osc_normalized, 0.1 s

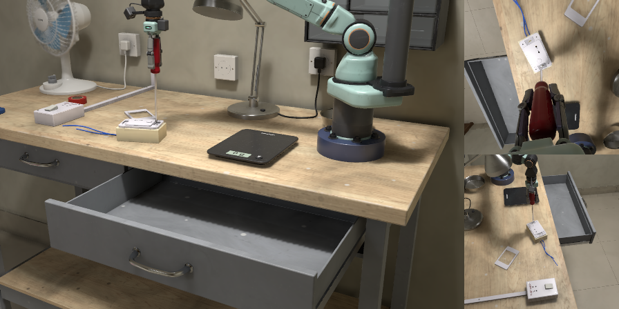R 455 -240 368, 2 -1 -100, -60 -80 -1, 27. Camera 658 1141 617, -27 -90 -35, -96 29 0

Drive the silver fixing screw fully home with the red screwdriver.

[0.000, 0.000, -0.006, 0.000, 0.000, 0.000, 1.00]
